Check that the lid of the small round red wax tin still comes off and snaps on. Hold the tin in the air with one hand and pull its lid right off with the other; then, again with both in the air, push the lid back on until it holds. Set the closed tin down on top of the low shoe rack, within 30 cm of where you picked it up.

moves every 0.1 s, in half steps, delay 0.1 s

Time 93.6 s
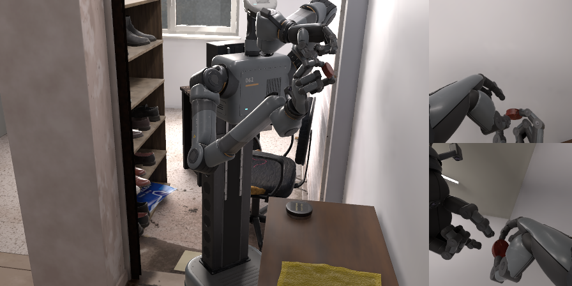C522 R574561530577441476441448439021t518521608i526571609m506545563r486543556e492654596 L571555539519559421409541508021t516480623i526428625m506457574r487460566e593539653

R489534479502496518500
R484540479502496529500
R481540482502494535500
R480536484501492537500t501509497i499491497
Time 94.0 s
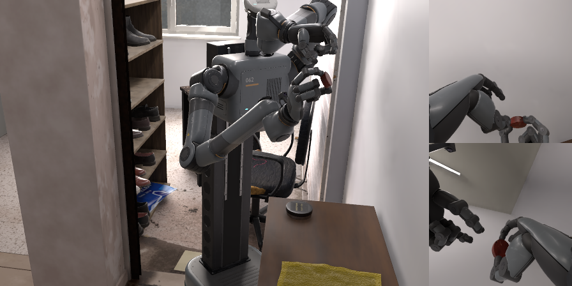C522 R572568526585452477449441437021t518521608i526572609m506545563r486543556e483653596 L571555539519559421409541508021t516480624i526428625m506456575r487460566e593539653

R482534485501494537500t501511496i499489496r500500501
R486534486504494536500t502514495i499487495
R487536484504494536500t503516494i499486494
R489534485503492537500t503518494i498484494
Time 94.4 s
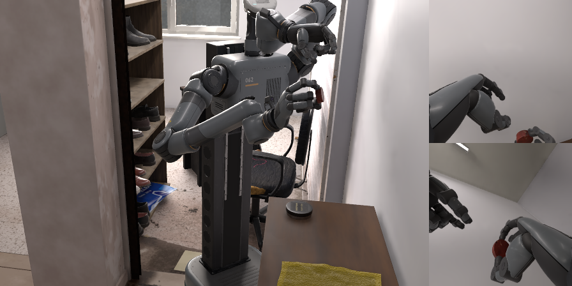C522 R569577523595477481470431434020t517521607i526571609m506545563r486543556e462639592 L571555539519558421409541509021t516480624i526428625m506456575r487460566e593539653

R488534487503492537500t504519493i499482493
R488534487503494537500
R488534487501494537500
R488534487502494535500
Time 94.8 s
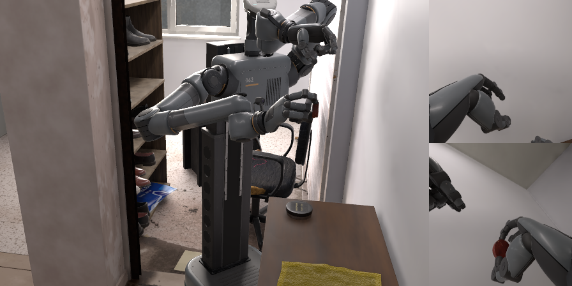C522 R567586520599505486493428431020t516522607i526571608m506545563r486543557e449619591 L571555539519559421409541508021t516479624i526428625m506456575r487460566e593539653

R488536487504494536500
R488534487503494537500
R490534488503494537500
R490536488503494537500
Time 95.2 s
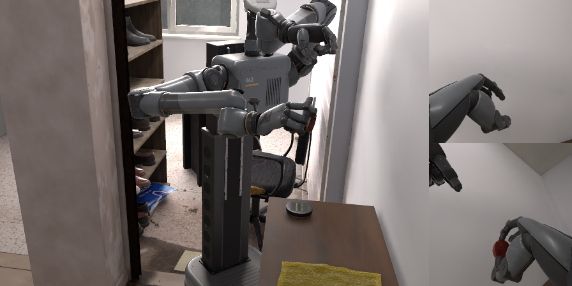C522 R564595517594531490516430430020t516522607i526571608m506545563r486543557e445602592 L571555539519559421409541508021t516479624i526428625m506456575r487460566e593539653

R490538488503494537500e506440500
R488538487504494536500e509456499
R490540488504494536500e515460493
R490540486501494537500e515468493
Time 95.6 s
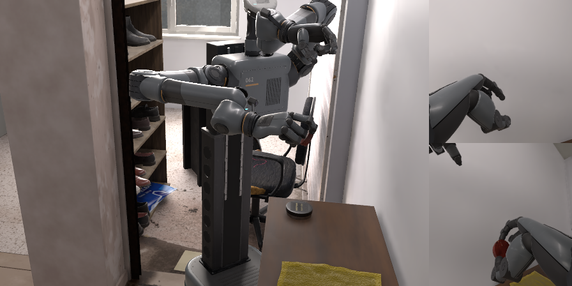C522 R561605514583556496538439430020t516522607i526571608m506545563r486543557e446589592 L571555540519558421409541508021t516479624i526428625m506456575r487460566e593539653

R490544488501494537500e517482489
R490546488503494537500
R490546488503494537500t504518493i499485494
R492546486504494536500i499484494
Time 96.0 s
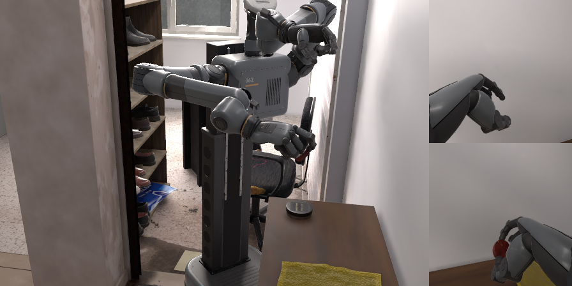C522 R558615511564577500556453431020t516522607i526571608m506545563r486543557e450584589 L571555539519559421409541508021t516479624i526428625m506456575r487460566e593539653

R492548486504494536500t504517494i499486495r500500499
R492550488503494537500t504514495i499488496
R492554488503494537500
R492554486502494535500
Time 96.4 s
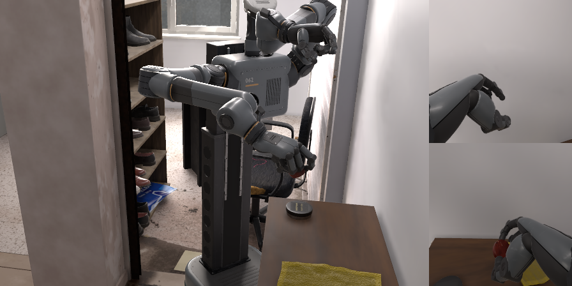C522 R555626508541591505569472433020t516522607i526571609m506545563r486543556e455585585 L571555539519559421409541508021t516479624i526428625m506456575r487460566e593539653

R492562488502494535500t504517494i499485494
R492564488502494535500t504519493i499483493
R490576486504494536500t504520492e543510478
R490586486502494535500
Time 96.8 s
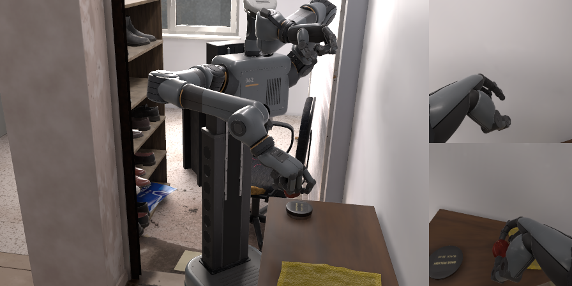C522 R552640505515599508577493437020t517522608i526571609m506545563r486543556e463588580 L571555539519559421409541508021t516479624i526428625m506456575r487460566e593539653

R490586488501496526500
R492576493501498515500
R493556495
R496540499t504515495i499486495
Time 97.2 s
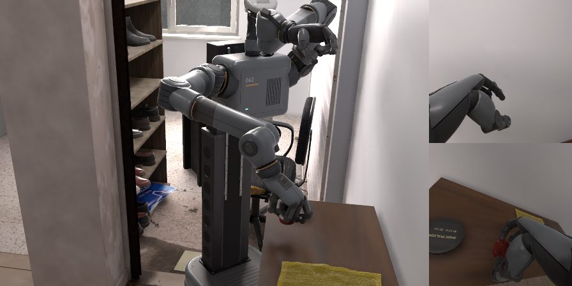C522 R549658502495599509579509439020t516522607i526571609m506545563r486543556e471593576 L571555539519559421409541508021t516479624i526428625m506456575r487460566e593539653

R498520499t503510496i499490497m500501499
R499508502t503508497i499493498
hold
Rm500500501
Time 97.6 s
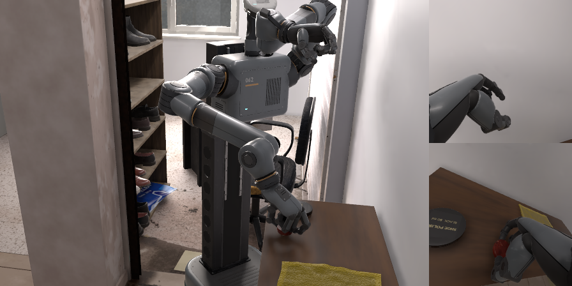C522 R549664502495599509579510439020t517522607i526572609m506545562r486543556e471595575 L571555539519559421409541508021t516479624i526428625m506456575r487460566e593539653

hold
R500500500
R500504500
R502506501
